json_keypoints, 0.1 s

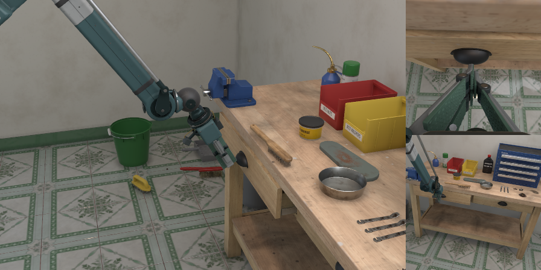R 771 722 46, 34 34 -88, 71 -70 0, 0. Camera 1467 -664 931, -45 77 -45, 87 50 -1
{"arm": {"points": [729.9, 681.1, 151.0, 763.5, 729.1, 45.9, 777.7, 715.1, 45.9]}}

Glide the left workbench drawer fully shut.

{"arm": {"points": [752.0, 704.0, 146.2, 789.2, 755.4, 43.9, 803.3, 741.2, 43.8]}}
